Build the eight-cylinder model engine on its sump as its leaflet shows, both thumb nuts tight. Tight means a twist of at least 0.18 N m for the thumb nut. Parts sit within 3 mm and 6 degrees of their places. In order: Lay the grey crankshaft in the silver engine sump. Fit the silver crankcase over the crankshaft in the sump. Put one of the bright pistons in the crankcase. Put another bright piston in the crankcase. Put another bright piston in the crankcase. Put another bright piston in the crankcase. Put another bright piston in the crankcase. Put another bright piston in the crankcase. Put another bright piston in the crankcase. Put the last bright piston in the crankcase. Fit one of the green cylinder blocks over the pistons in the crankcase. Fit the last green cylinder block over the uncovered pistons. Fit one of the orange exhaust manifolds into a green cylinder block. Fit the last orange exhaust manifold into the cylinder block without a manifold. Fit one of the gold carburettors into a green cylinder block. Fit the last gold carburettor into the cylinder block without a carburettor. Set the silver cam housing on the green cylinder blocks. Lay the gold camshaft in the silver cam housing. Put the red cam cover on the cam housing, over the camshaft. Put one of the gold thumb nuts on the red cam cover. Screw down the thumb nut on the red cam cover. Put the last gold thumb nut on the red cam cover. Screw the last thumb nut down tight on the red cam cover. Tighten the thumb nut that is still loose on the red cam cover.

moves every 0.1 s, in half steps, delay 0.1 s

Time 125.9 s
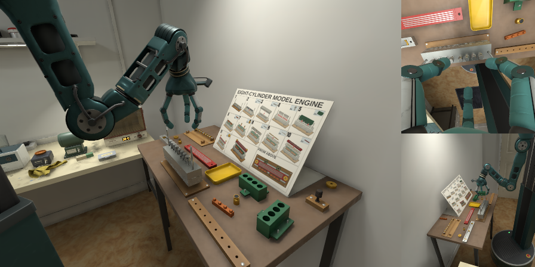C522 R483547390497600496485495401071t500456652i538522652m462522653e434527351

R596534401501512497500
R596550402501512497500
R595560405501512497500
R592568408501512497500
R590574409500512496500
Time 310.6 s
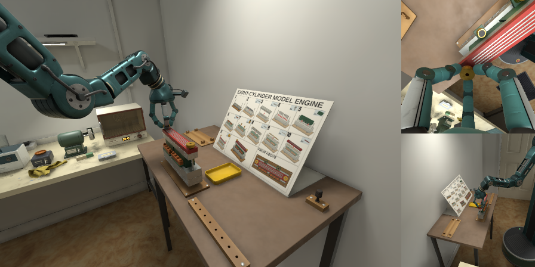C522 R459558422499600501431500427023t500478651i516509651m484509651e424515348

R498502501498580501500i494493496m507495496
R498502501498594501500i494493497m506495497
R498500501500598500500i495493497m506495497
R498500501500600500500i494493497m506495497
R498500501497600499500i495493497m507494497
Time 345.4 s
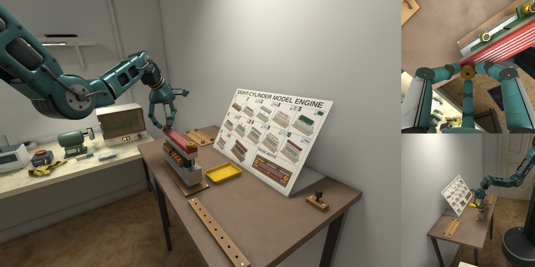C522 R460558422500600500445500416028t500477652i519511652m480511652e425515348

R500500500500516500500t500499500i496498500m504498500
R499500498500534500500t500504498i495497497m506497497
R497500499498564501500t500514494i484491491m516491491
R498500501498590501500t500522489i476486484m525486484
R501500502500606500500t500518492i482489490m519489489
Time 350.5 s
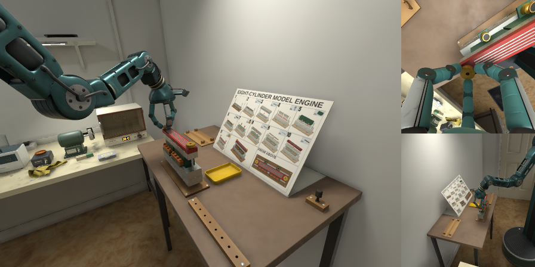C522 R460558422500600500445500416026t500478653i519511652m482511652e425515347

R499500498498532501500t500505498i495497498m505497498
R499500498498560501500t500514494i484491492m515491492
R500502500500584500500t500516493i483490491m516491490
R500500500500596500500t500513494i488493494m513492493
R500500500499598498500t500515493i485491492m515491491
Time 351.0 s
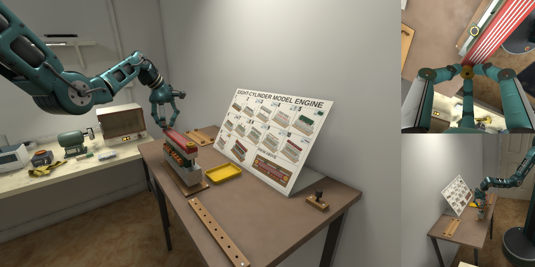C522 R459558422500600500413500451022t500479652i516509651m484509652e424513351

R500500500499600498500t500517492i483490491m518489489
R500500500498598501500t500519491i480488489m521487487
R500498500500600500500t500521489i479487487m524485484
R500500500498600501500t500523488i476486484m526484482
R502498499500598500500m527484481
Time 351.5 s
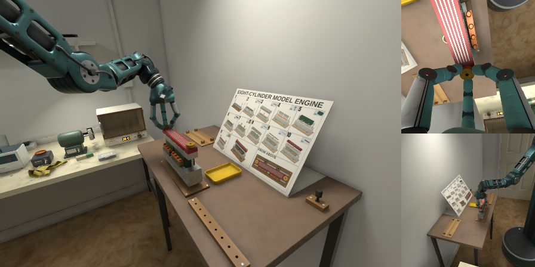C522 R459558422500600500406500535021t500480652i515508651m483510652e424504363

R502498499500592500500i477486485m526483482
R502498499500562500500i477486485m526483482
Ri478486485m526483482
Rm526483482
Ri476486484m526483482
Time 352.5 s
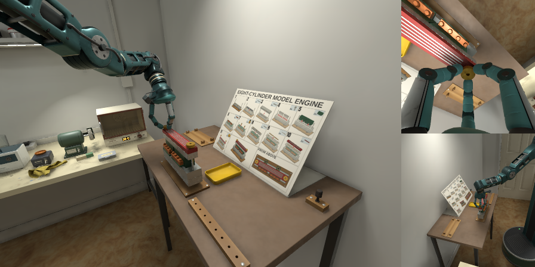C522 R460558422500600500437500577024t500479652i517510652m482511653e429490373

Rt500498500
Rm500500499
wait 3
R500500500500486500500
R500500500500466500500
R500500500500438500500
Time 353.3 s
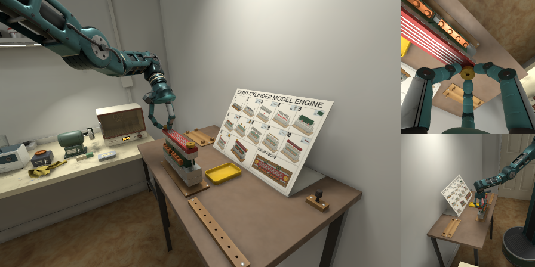C522 R460558422500600500434499575028t500477652i518511652m480511652e429491373

R499500498500416500500
R499500498499404498500i501500500
R499500498499402498500
R500500500500402500500
R502500499502402499500
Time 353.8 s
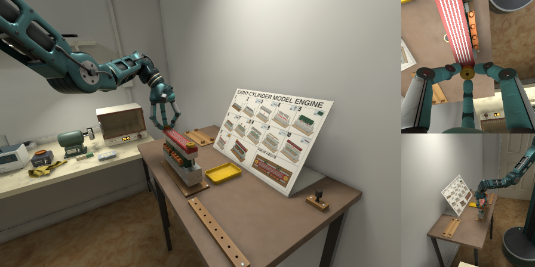C522 R459558422500600499401500514028t500477652i519511652m480511652e424505362

R502500499502402499500
R501502497500402500500i501500500
R499500498500402500500t500499500i501501500m499501500
R500500500500408500500
R500500500502440499500
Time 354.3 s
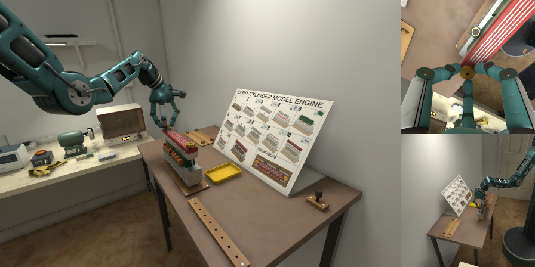C522 R459558422500600499425500433029t500477652i519511652m480511652e424514350

R502500499
R501500497501496502500i501501500
R500500500m500500501
hold
Rt500502500i498499500m501499500
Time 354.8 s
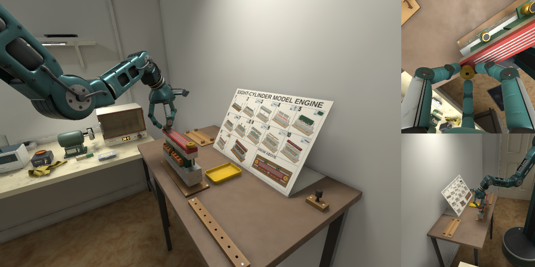C522 R460558422500600500446500416031t500476652i521512652m479512652e425515347

R500500500500502500500t500504500i497498500m504498500
R500500500500506500500t500504500m504497500
R500500500500516500500t500499500i497498500m504498500
R499500498500532500500i496498500m504497500
R499500498498558501500t500505498i495497498m505497497
R500500500498584501500t500515494i485491491m516491490
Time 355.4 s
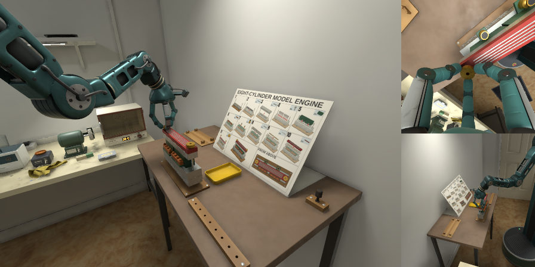C522 R460558422500600500436500423026t500477652i518510652m483510653e425515348

R501500502499596498500t500523489i476486484m526485482
R501500502499598498500t500525487i475485482m527484481
R501498502500598500500t500524488
R502498499500600500500i476486483m526485482
R502498499500600500500
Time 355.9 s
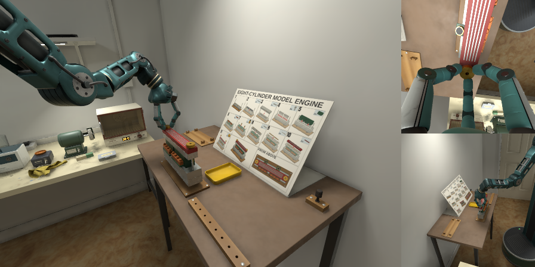C522 R459558422499600500400499492021t500479652i515509651m485509651e423509358

R504500498497600499500i477487484
R501500497498600501500
R504500498498594501500
R500506496499562503500i479488488m522487486
Rt500516491i478487485m524486484
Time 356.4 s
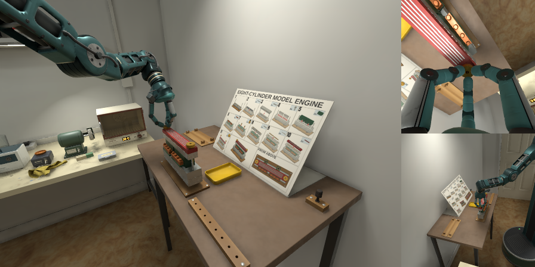C522 R459557423501600501428500570013t500486649i513508649m487508650e428493372

hold
R500510496498502501500
hold
hold
R503500501500500500500
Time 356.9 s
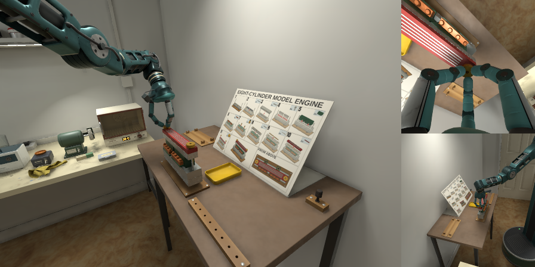C522 R459557423501600500436500577013t500485650i513508650m487508650e429490374

hold
hold
hold
R502500499500500500500
hold
hold
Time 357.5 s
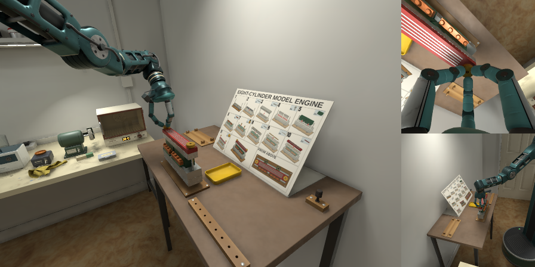C522 R459557423502600500436501577013t500485650i513508650m487508651e428490373

hold
Rm524486483
Rt500514492i481489487m521488486
Rt500504497i492495495m509495494
Rt500494502i504502502m496502501
Rt500491503i508505503m492505502
Rt500489503i510505503m491505502
Rt500492502i509505503
Rt500498501i503502501m498501501
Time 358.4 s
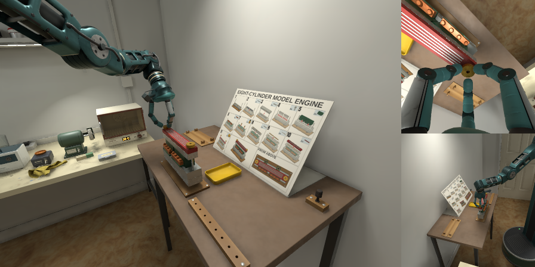C522 R460557422502600500436501577028t500477652i519511652m481511652e429490373

Rt500501500
Ri498499499
hold
hold
R499496498508494499500t500498500i501501500m498501500
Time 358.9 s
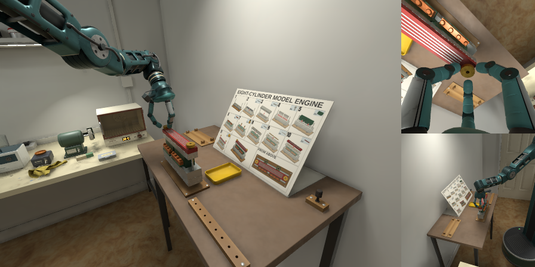C522 R460557422501600500436501577032t500475653i521512652m479512653e429490373

R500492494517488495500
R500480489523480493500
R504470483524472490500
R519470462513462495500
R534480440499452498500
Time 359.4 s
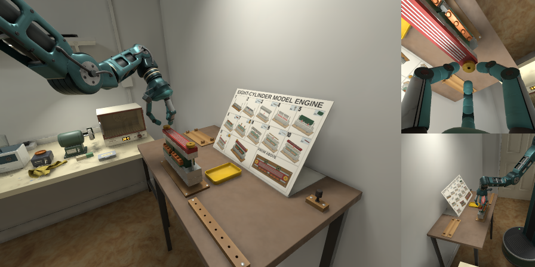C522 R460552420505598517424493565036t500474653i523513653m477513653e425504362

R546488424490442502500
R551494414489434500500
R553496409488430498500
R552498407490428498500
R552500407490428496500
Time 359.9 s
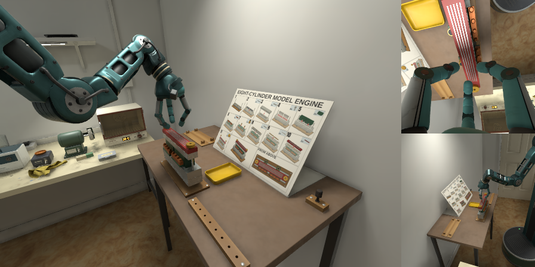C522 R472549400498600510401496516036t500474653i523513653m477513653e427516345

R551504409490430496500
R548508417491434493500
R543512426493442494500
R531516444496458495500
R519516464497472497500
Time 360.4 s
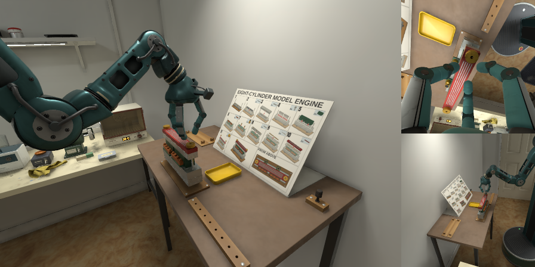C522 R484551378499600501408499460036t500473653i523513653m477513653e428522328

R508512484
R502504495499496498500
hold
R500500500
R500502500500498500500
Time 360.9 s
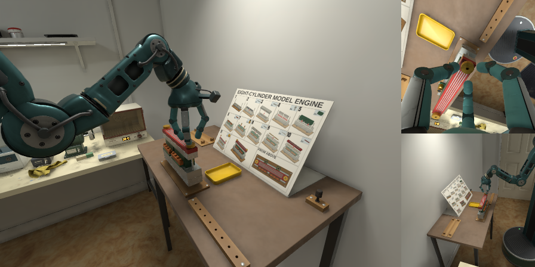C522 R486553375500600500412500452036t500473653i523513653m477513653e428524325

R500510500500494500500
R500518500500490500500
R500524500
R498524501500496500500
R500516500
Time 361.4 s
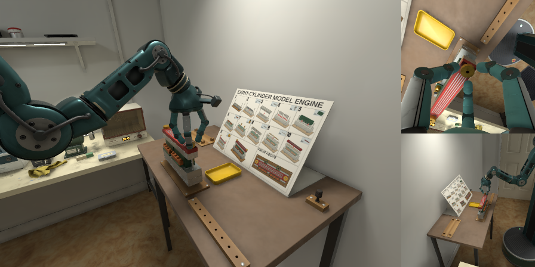C522 R486557375500600500415500448036t500473653i523513653m477513653e427524324

hold
R500500500
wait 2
Rt500506500i495497500m506497500
R500500500500506500500t500511500i491495500m510494500
R500500500500522500500t500505498i495497498m506497498
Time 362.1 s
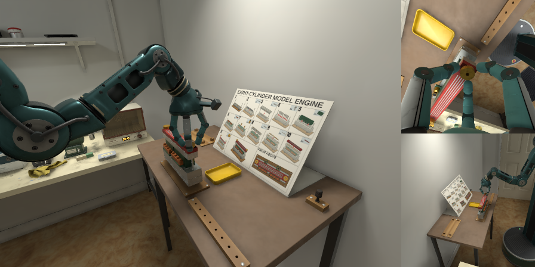C522 R486558375500600500415500447034t500475653i522513653m478513653e426524323

R500500500500540500500t500508496i490494495m510494495
R500500500501572502500t500512493i486492491m514492491
R500498500498600501500
R500498500498614501500
R500498500500616500500
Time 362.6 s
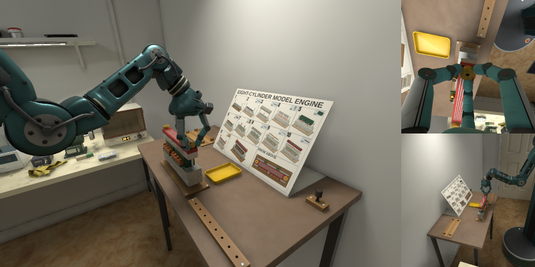C522 R486558375499600500400499493022t500479652i516509651m484509652e427523327

R499498498500616500500
R499498498499608498500
R499496498497570499500
R499496498498528501500
hold
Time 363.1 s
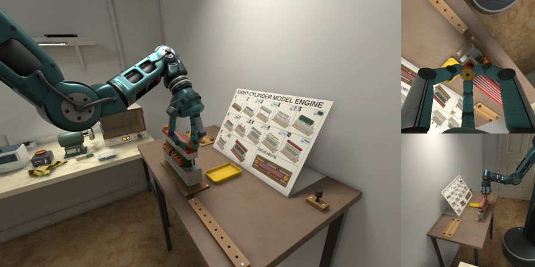C522 R486558375501600500433500574022t500479652i516509651m484510652e434517338

hold
Rt500509497i491494496m510494495
R499498498500494500500t500503499i497498499m504498499
R499498498500480500500t500499500i501500500m499500500
R499498498500458500500t500499500
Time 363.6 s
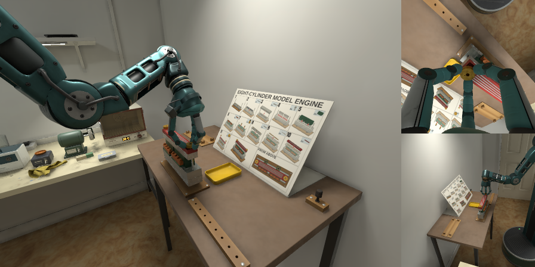C522 R486558375500600500434500575023t500479652i517510652m483510652e434517338

R499498498500426500500t500499499i501500499m499501499
R499500498501400502500
R499500498500388500500t500499500
R500500500502384499500
R500500500502384499500
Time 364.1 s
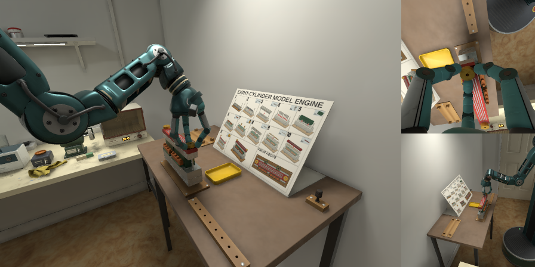C522 R486558375499600499401499517027t500477651i518510651m481511652e429522330

R500500500502392499500
R500500500502430499500t500501499
R500500500502472499500
Rt500501500
hold
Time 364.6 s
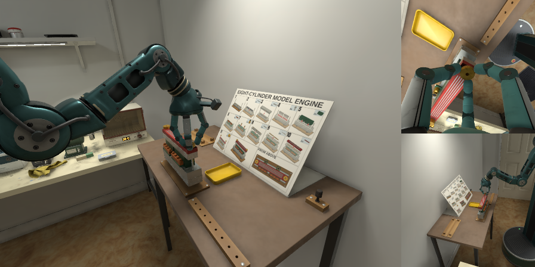C522 R486558375500600500415500447027t500477651i518511651m481511651e426524323

Rt500500501i501500502m500500501
Rt500503501i499499502m502499501
R500500500500504500500t500504500i498499501
R500500500500520500500t500499500i496498500m504498500
R500500500500542500500t500501500i499499500m501500500
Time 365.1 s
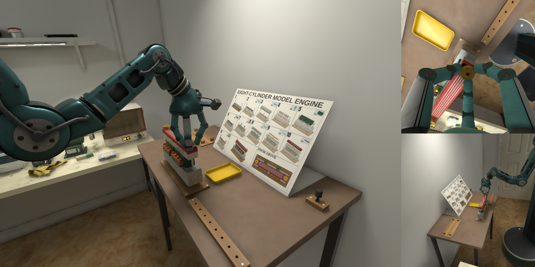C522 R486558375500600500414500450026t500479653i518511653m482510653e426524323

R500500500500572500500t500510496i489493494m511494494
R500500500500598500500t500520491i479488487m521488487
R500500500500614500500t500523488i475485483m525485483
R501500502500618500500t500524487i475485483m526485482
R501498502498616501500i475485483m527484481
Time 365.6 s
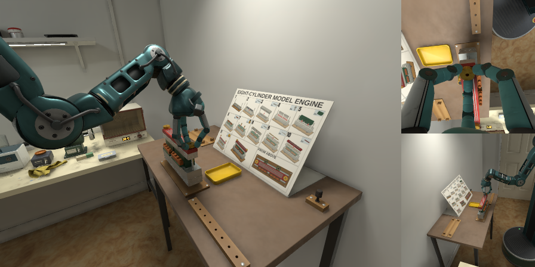C522 R486558375500600501403500524021t500480652i515509651m483510652e428522329

R500498500498608501500
R500498500500570500500
R502498499500528500500
hold
hold
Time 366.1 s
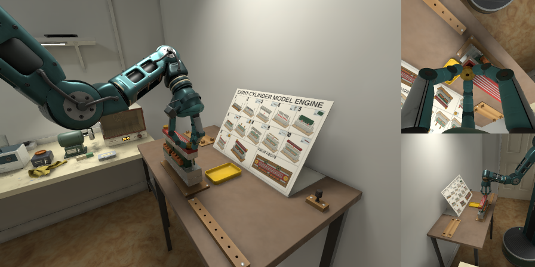C522 R486558375500600500435500576021t500480652i515509651m484510651e434517338

R502498499500500500500t500518491i480489488m521487487
Rt500506498i493496497m508495497
Rt500499500i501500500m499500500
Rt500499500
Rt500498499i501501499m499501499
Rm499501499
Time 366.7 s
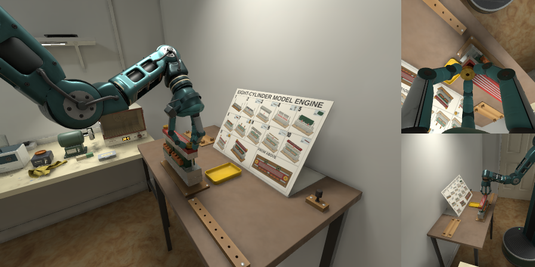C522 R486558375500600500435500576026t500478652i517510652m481511652e434517338

hold
hold
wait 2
R498500501500480500500
R498500501500456500500
R499500498500424500500
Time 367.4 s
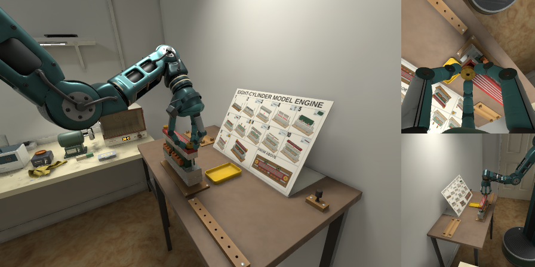C522 R486558375500600500428500570028t500477652i518511651m480511651e434517338

R499500498500400500500
R499500498500388500500
R500500500500384500500
R500500500502384499500
R500500500502392499500
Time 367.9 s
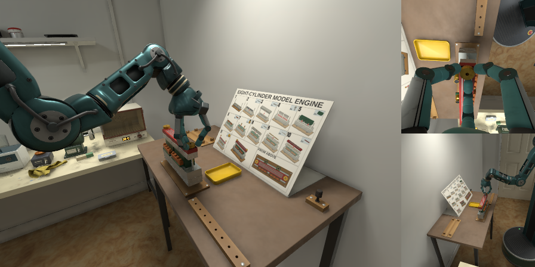C522 R486558375499600499401499486028t500477652i518510651m481511651e428523328

R502500499502430499500
R502500499502472499500
hold
hold
Rt500501501i502501501m500500501
R500500500500506500500t500506501m502499501
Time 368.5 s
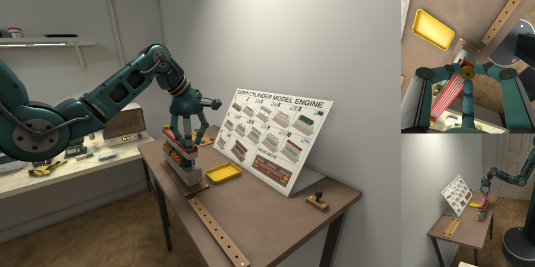C522 R486558375500600500415500447028t500477652i518511651m481511651e426524323

R500500500500520500500t500503501i502501501
R500500500498540501500t500499500m504498500
R497500499498572501500t500499499m504498500
R497500499498600501500t500503499m501500500
R500500500500614500500t500513496i489493495m510494495
